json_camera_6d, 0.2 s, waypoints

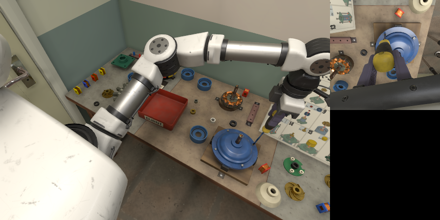R 340 25 584, 0 63 77, -32 73 -60, 30. Base. Camera 1499, -1 -63 -77
{"arm": {"position": [0.340, 0.025, 0.584], "rotation": [0.947, 0.251, -0.202, -0.322, 0.733, -0.599], "gripper": 0.030}, "base": [0.000, 0.000, 0.000]}

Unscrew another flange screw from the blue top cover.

{"arm": {"position": [0.339, 0.027, 0.587], "rotation": [0.979, -0.150, 0.138, 0.203, 0.761, -0.616], "gripper": 0.020}, "base": [0.000, 0.000, 0.000]}
